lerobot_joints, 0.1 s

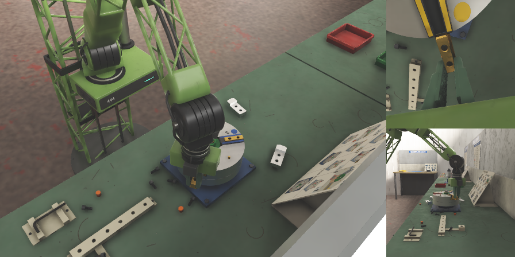R joints 16 32 99 0 49 -133, 814 -214 103, 0 0 -100, 88 47 0, 14. Torso joints 567. Base. Camera 1163 -586 838, -48 50 -72, 70 71 2
{"j1.pos": 15.8, "j2.pos": 31.9, "j3.pos": 98.7, "j4.pos": -0.2, "j5.pos": 49.2, "j6.pos": -133.5, "grip.pos": 13, "t1.pos": 567.4, "forward.pos": 0.0, "left.pos": 0.0, "turn_left.pos": 0.0}

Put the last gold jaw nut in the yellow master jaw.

{"j1.pos": 15.4, "j2.pos": 31.6, "j3.pos": 99.4, "j4.pos": -0.1, "j5.pos": 48.9, "j6.pos": -133.1, "grip.pos": 0, "t1.pos": 567.4, "forward.pos": 0.0, "left.pos": 0.1, "turn_left.pos": 0.0}
